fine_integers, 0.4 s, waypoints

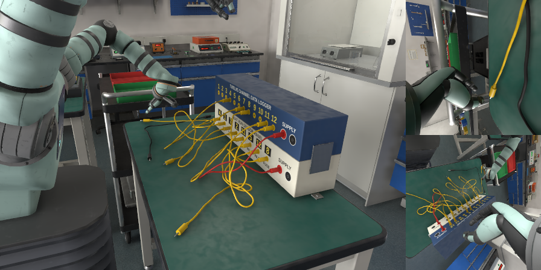R 504 -98 452, 45 -38 -80, 0 90 -43, 9, tips 13 24 104, 13 54 105, 5 37 63. L 408 499 52, -61 22 -76, -36 -93 3, 9, tips 13 -24 104, 13 -54 105, 5 -36 62. Base. Camera 218 -733 458, 31 87 -39, 94 -34 -1
50352,-9760,45195,-1441,26119,-5918,861,1276,2423,10424,1324,5424,10528,499,3664,6267,40754,49874,5163,-28030,5428,10374,872,1274,-2401,10402,1259,-5431,10528,530,-3636,6234,0,0,0

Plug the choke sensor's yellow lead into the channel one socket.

50351,-9755,45198,-1439,26110,-5916,876,1290,2431,10425,1237,5522,10535,493,3664,6277,40752,49780,921,-28066,5264,10319,862,1315,-2385,10399,1284,-5489,10516,520,-3656,6199,3,0,-1
